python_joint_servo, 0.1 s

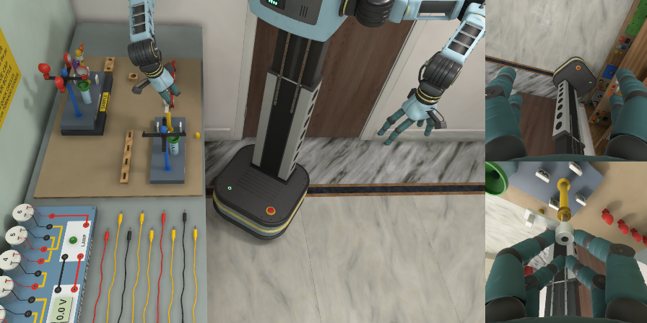R joints 60 52 -75 93 -91 93 -28, 412 -236 195, -34 12 -93, -38 -93 2, 15, tips 18 -17 130, 19 15 131, -19 4 131, -19 -7 131. L joints 74 124 -79 130 -85 82 -33, 251 470 324, 0 0 -100, 77 -64 0, 112, tips 19 66 131, 19 -66 131, -19 -66 131, -19 66 131. Torso joints 904. Base. Camera 1180 408 1139, -56 -26 -79, -51 85 8
right.servo_j([1.042, 0.909, -1.306, 1.627, -1.588, 1.618, -0.495])
right.gripper.move(0.015)
right.move_thumb(0.018, -0.017, 0.130)
right.move_index(0.019, 0.015, 0.131)
right.move_middle(-0.019, 0.004, 0.131)
right.move_ring(-0.019, -0.007, 0.131)
left.servo_j([1.293, 2.164, -1.383, 2.278, -1.478, 1.436, -0.578])
left.gripper.move(0.112)
left.move_thumb(0.019, 0.066, 0.131)
left.move_index(0.019, -0.066, 0.131)
left.move_middle(-0.019, -0.066, 0.131)
left.move_ring(-0.019, 0.066, 0.131)
torso.move(0.904)
base.move(0.000, 0.000, 0.000)

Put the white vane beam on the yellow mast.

right.servo_j([1.035, 0.906, -1.309, 1.622, -1.593, 1.609, -0.499])
right.gripper.move(0.001)
right.move_thumb(0.018, -0.006, 0.127)
right.move_index(0.019, -0.001, 0.124)
right.move_middle(-0.019, -0.014, 0.122)
right.move_ring(-0.019, 0.010, 0.122)
